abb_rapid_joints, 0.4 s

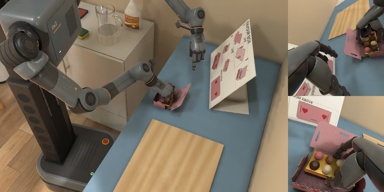R joints 36 2 -78 65 -11 -66 114, 525 148 28, 16 23 -96, 95 -29 9, 31, tips 17 13 123, 26 77 125, 6 45 63, -14 43 56. L joints 77 64 -126 65 8 45 64, 612 313 144, 3 -7 -100, -38 92 -8, 61, tips 17 7 123, 28 -99 125, 6 -44 75, -13 -40 66. Torso joints 737. Base. Camera 658 -809 1136, -17 63 -76, 96 26 0
T_ROB_R: MoveAbsJ [35.9,1.5,-78.1,64.9,-11.0,-66.2,114.2], vmax, fine, tool0;
T_ROB_R: g_MoveTo 31.5;
T_ROB_R: Set_thumb [17.2,13.1,123.5];
T_ROB_R: Set_index [26.3,77.3,124.6];
T_ROB_R: Set_middle [5.6,44.9,63.4];
T_ROB_R: Set_ring [-13.6,43.0,56.2];
T_ROB_L: MoveAbsJ [76.6,64.0,-125.6,64.6,8.5,45.3,64.2], vmax, fine, tool0;
T_ROB_L: g_MoveTo 61.3;
T_ROB_L: Set_thumb [16.6,6.6,123.4];
T_ROB_L: Set_index [28.3,-98.6,125.2];
T_ROB_L: Set_middle [5.6,-43.9,74.7];
T_ROB_L: Set_ring [-13.1,-40.3,66.4];
Set_torso [736.9];
Set_base [0.0,0.0,0.0];

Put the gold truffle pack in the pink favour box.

T_ROB_R: MoveAbsJ [35.8,1.1,-78.3,63.6,-11.3,-65.3,114.8], vmax, fine, tool0;
T_ROB_R: g_MoveTo 16.3;
T_ROB_R: Set_thumb [19.9,29.3,121.4];
T_ROB_R: Set_index [25.4,60.8,121.6];
T_ROB_R: Set_ring [-13.5,43.1,56.1];
T_ROB_L: g_MoveTo 60.9;
T_ROB_L: Set_thumb [16.7,6.7,123.4];
T_ROB_L: Set_index [28.2,-98.7,124.3];
T_ROB_L: Set_middle [5.6,-43.9,74.6];
T_ROB_L: Set_ring [-13.2,-40.3,66.8];
